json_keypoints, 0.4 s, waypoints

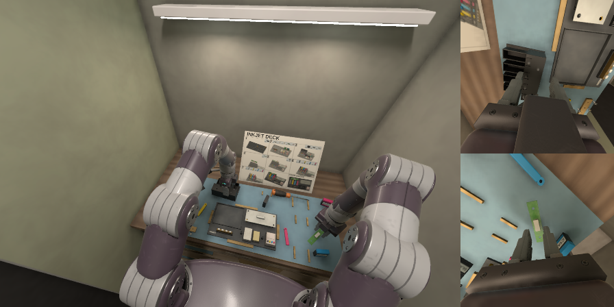R 384 -327 70, -1 0 -100, -71 -70 0, 26. L 507 116 102, 0 -1 -100, -99 13 0, 56. Base. Camera 24 14 842, 70 13 -70, 18 -98 0
{"right": {"points": [385.1, -327.3, 189.8, 400.5, -311.1, 69.7, 367.9, -343.2, 69.9]}, "left": {"points": [506.3, 116.4, 222.1, 469.1, 120.5, 102.0, 544.4, 111.0, 102.3]}, "base": [0.0, 0.0, 0.000]}

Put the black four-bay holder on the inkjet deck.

{"right": {"points": [385.1, -327.5, 189.7, 400.5, -311.2, 69.6, 367.9, -343.3, 69.8]}, "left": {"points": [519.2, 139.2, 222.6, 482.1, 144.4, 102.5, 557.3, 134.0, 102.8]}, "base": [0.1, 0.0, 0.000]}
